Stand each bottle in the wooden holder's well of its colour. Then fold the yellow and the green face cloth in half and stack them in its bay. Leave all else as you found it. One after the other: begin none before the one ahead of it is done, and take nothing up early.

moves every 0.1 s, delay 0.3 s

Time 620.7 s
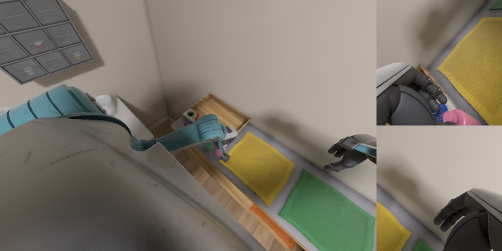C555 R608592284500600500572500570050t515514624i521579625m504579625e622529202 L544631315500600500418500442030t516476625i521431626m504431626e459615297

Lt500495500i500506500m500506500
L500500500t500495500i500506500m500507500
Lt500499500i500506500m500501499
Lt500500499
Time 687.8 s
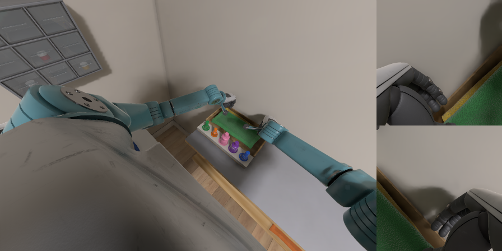C555 R598639341514598517560478577030t515523625i521568625m504569625e591571247 L561638378517598514424522439032t515478624i521431626m504431626e468597328

R480458480496499503500t500498500i500502500m500502500 L480458480497500504500t500503500i500497500m500498500e483486512
R475464476496499503500t500493500i500508500m500508500 L475463476497500504500t500508500i500492500m500492500
R472476473496500503500t500486500i500514500m500514500 L472476472497500503500t500514500i500485500m500485500
R471487473t500483500i500517500m500517500 L472488472497500503500t500517500i500483500m500483500
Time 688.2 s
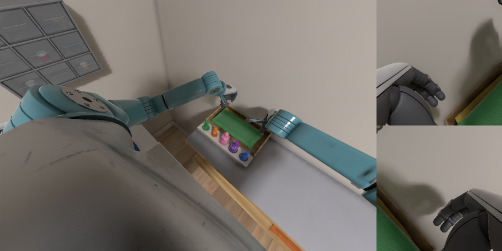C555 R592621335511598514560482578045t515517625i521576626m504577626e599562243 L555621372514598511423518439046t515484625i521423626m504423626e462594332

R478495479498500502500t500483500i500517500m500517500 L479495479t500518499i500486500m500482499
R486500486t500483498i500516498m500516499 L487499487499501502500t500516498i500486499m500485500
R494501494498500501500i500509498 L494501494i500491498
R498501498
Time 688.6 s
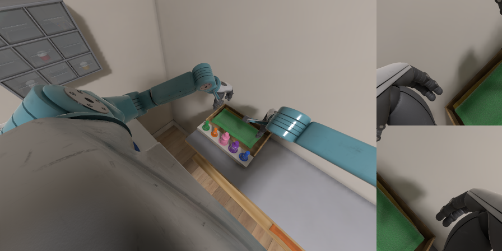C555 R580612324508599511560487579077t515501625i521593626m504593626e604556240 L544612360510599508422513438079t515500625i521406626m504406626e452590334

Rm500502500
L500500500i500499500
hold
hold
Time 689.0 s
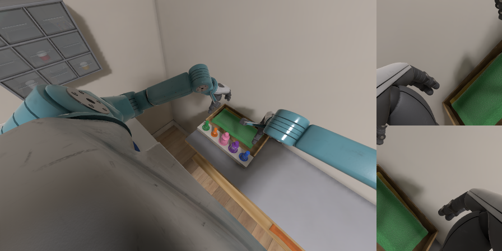C555 R578612321506599509560489579096t515488623i521602625m504606625e605556240 L541612358508599507422511439096t515512623i521395624m504394626e449590333

hold
hold
hold
hold
hold
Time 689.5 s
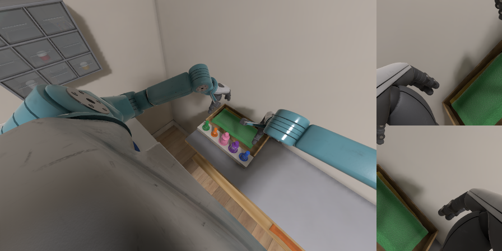C555 R578612321506599509560489579096t515488623i521602625m504606625e605556240 L541612358508599507422511439096t515512623i521394624m504394626e449590334

hold
hold
hold
hold
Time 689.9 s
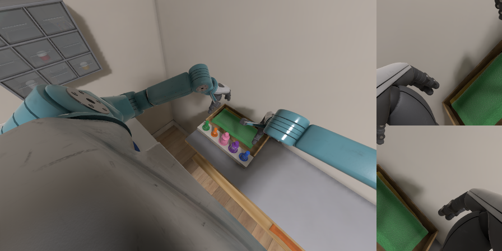C555 R578612321506599509560489579096t515488623i521602625m504606625e605556240 L541612358508599507422511439096t515512623i521394624m504394626e449590334

hold
hold
hold
hold
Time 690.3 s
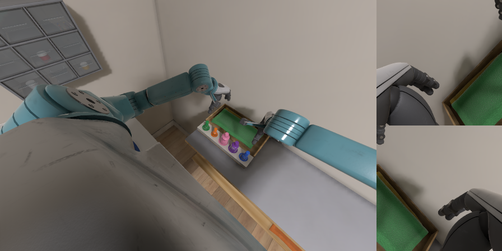C555 R578612321506599509560489579096t515488623i521602625m504606625e605556240 L541612358508599507422511439096t515512623i521394624m504394626e449590334

done
